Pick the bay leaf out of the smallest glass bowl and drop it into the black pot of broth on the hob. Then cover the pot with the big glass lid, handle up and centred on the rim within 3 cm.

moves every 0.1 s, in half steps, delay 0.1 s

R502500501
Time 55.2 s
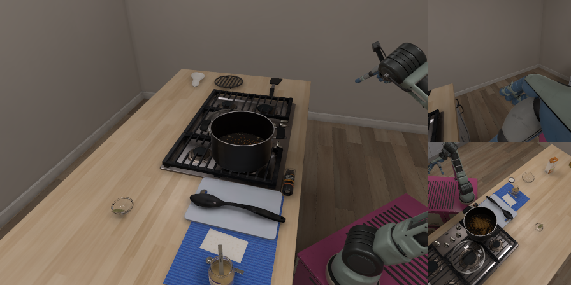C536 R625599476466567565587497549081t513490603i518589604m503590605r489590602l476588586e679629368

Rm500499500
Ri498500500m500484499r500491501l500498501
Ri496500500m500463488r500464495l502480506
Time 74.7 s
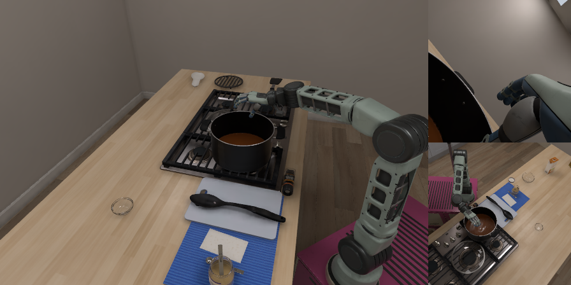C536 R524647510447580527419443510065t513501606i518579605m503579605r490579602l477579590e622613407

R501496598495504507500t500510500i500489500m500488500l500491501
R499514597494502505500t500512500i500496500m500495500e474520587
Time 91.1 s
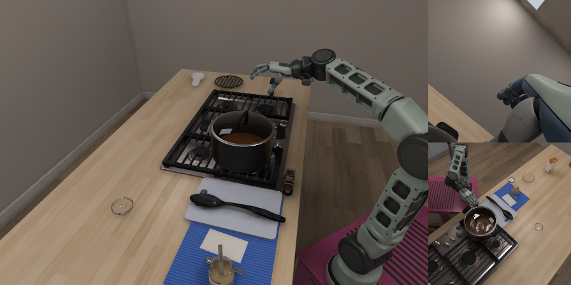C536 R537610489439578514425437521070t512498605i518580606m503580606r489580602l477582589e631613389

hold
hold
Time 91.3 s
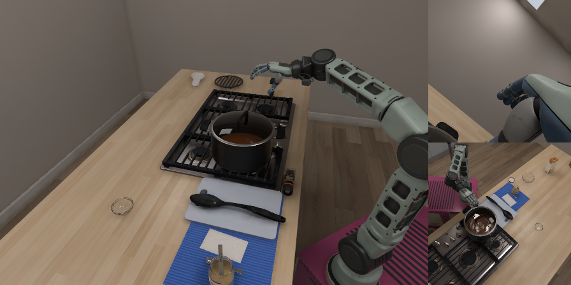C536 R537610489439578514425437521070t512498605i518580606m503580606r489580602l477582589e631613389

hold
hold
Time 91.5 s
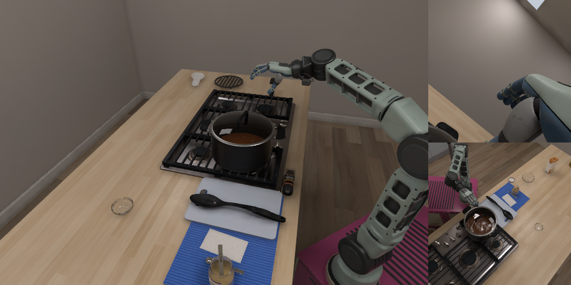C536 R537610489439578514425437521070t512498605i518580606m503580606r489580602l477582589e631613389

hold
hold
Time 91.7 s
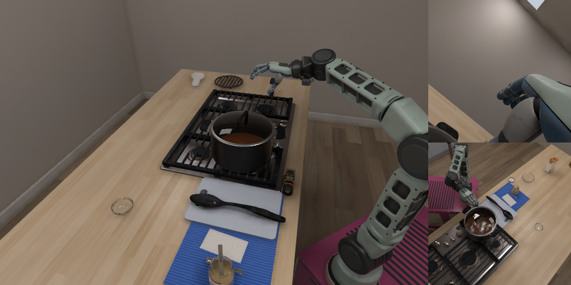C536 R537610489439578514425437521070t512498605i518580606m503580606r489580602l477582589e631613389

hold
hold
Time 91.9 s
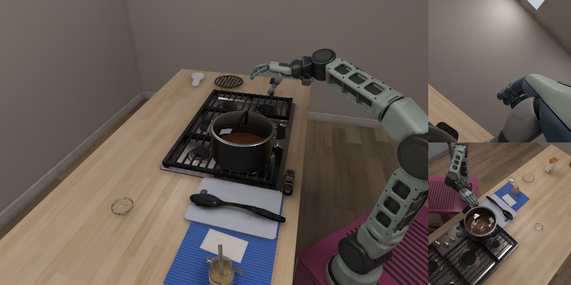C536 R537610489439578514425437521070t512498605i518580606m503580606r489580602l477582589e631613389

hold
hold
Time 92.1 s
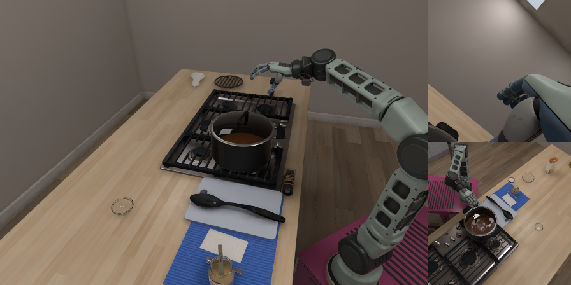C536 R537610489439578514425437521070t512498605i518580606m503580606r489580602l477582589e631613389

hold
hold
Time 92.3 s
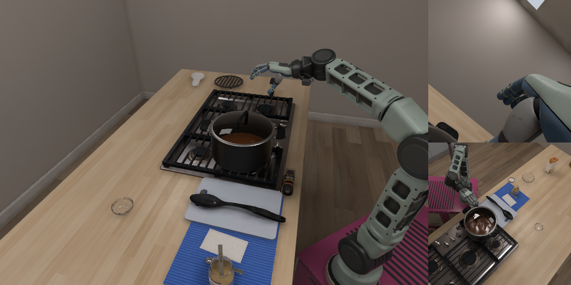C536 R537610489439578514425437521070t512498605i518580606m503580606r489580602l477582589e631613389

hold
hold
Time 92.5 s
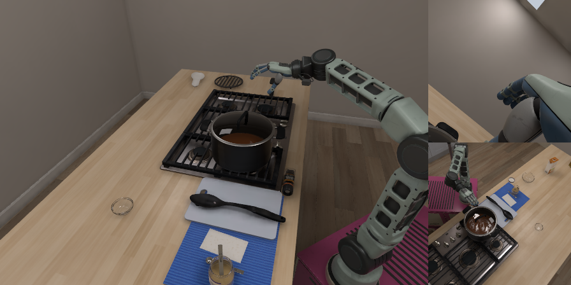C536 R537610489439578514425437521070t512498605i518580606m503580606r489580602l477582589e631613389

hold
hold
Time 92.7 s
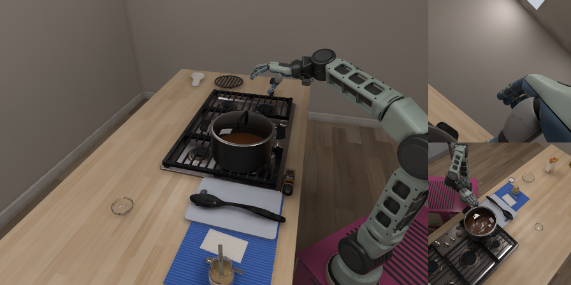C536 R537610489439578514425437521070t512498605i518580606m503580606r489580602l477582589e631613389

done
